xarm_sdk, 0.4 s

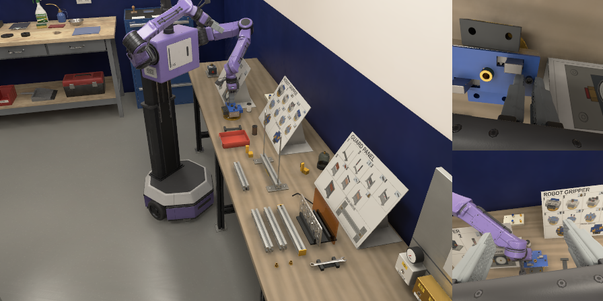R 388 48 560, 47 67 -57, 82 -57 0, 94. L 377 168 83, 0 0 -100, -74 67 0, 14. Base. Camera 1741 -1558 1138, -53 65 -54, 78 63 -2
right.set_servo_cartesian([388.5, 47.8, 559.8, -179.7, -55.1, 54.8])
right.set_gripper_position(850)
left.set_servo_cartesian([376.8, 167.8, 83.4, 179.9, 0.1, -132.2])
left.set_gripper_position(129)
base.move(0.0, 0.0, 0.0)

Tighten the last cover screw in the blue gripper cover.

right.set_servo_cartesian([388.7, 48.3, 559.7, -179.8, -55.0, 54.8])
left.set_servo_cartesian([366.1, 169.6, 83.2, 180.3, 0.0, -65.5])
base.move(0.3, 0.0, 0.0)
